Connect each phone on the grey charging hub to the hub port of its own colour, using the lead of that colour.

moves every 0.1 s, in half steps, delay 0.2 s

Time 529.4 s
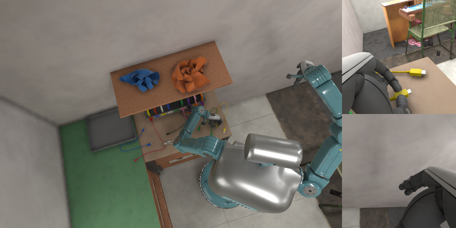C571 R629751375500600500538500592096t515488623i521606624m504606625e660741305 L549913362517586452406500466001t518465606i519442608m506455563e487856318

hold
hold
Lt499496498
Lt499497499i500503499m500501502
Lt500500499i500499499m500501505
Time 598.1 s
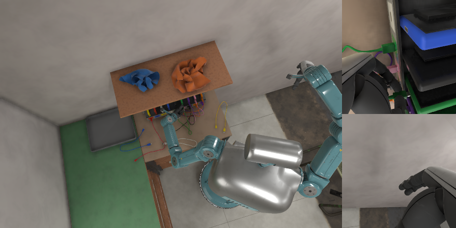C571 R629751375500600500538500592096t515488623i521606624m504606625e660741305 L489891396561506579495401511001t515464606i518442609m507455563e483855293

L499498510509500511500
L498496508498500497500
hold
L497496509498500497500
hold
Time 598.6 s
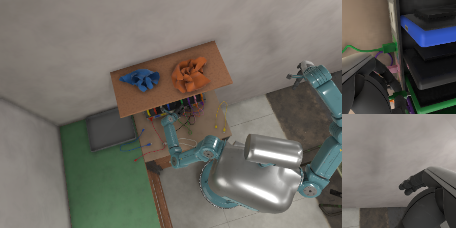C571 R629751375500600500538500592096t515488623i521606624m504606625e660741305 L489891396561507579497401512001t516464606i518442609m507455563e483854293

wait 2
L499500506t506485493i503516490
L501500502t506487494i503514491
L500502500t505488495i502513492
L499506498t505489495i502512492
Lt503490495
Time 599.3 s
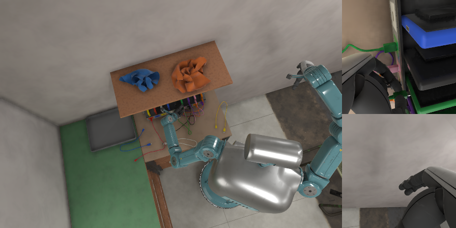C571 R629751375500600500538500592096t515488623i521606624m504606625e660741305 L489891396561507579496401512001t517464606i519442609m507455563e483855292

Lt503490495
Lt503490495i501510494
hold
Lt501491496i502508496
Li502508495
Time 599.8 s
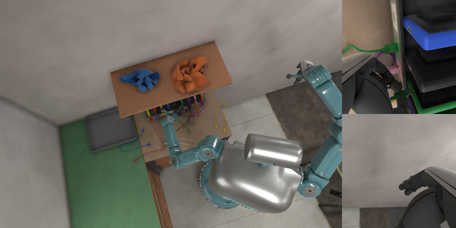C571 R629751375500600500538500592096t515488623i521606624m504606625e660741305 L489892396561507579496401512001t520465607i518443608m507455563e483855292

Lt500493497i501507496
hold
Li501506496
Lt500495498i501504498
hold
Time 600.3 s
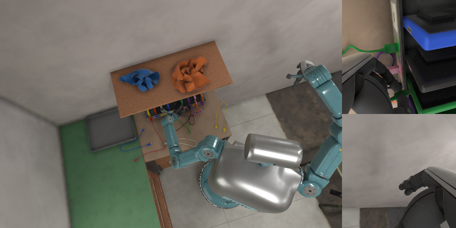C571 R629751375500600500538500592096t515488623i521606624m504606625e660741305 L489892396561507579496401512001t520465607i518443608m507455563e483855292

hold
Lt500496498m500500501
hold
hold
hold
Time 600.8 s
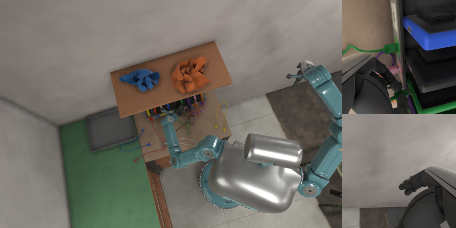C571 R629751375500600500538500592096t515488623i521606624m504606625e660741305 L489892396561507579496401512001t519465607i519443608m507455563e483855292

L502500499501500502500
L502500499504500502500
L501502497512498507500
L501502497521498513500
L502502499522498514500
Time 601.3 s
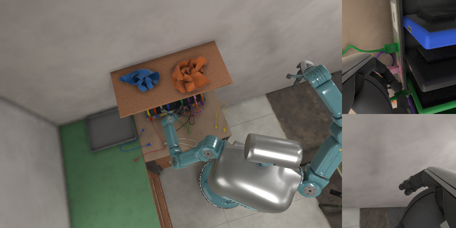C571 R629751375500600500538500592096t515488623i521606624m504606625e660741305 L489892396561507579497401511001t519465606i519443608m506455564e483855292

L502502499519498514500
hold
L500500500504498502500
hold
hold
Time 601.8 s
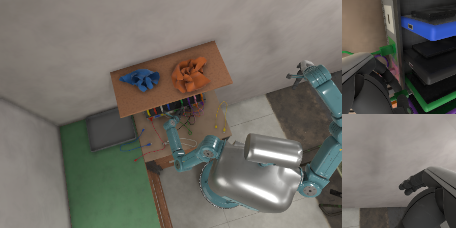C571 R629751375500600500538500592096t515488623i521606624m504606625e660741305 L490892396559501581508400495001t519465606i519443608m506455564e489857287

hold
L499500503t499495497i501505497
L498500504t499493497i501507497
L499498506i501507496m500500499
L499498506
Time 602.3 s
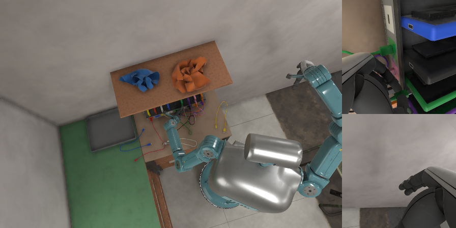C571 R629751375500600500538500592096t515488623i521606624m504606625e660741305 L489892396558501581508400495001t519465606i519443608m506455564e489857287

L499498506t501492496i502508495
Lt502491496i502509495
Lt502489495i502511494
Lt502488494i502512493
Lt502487493i502513492
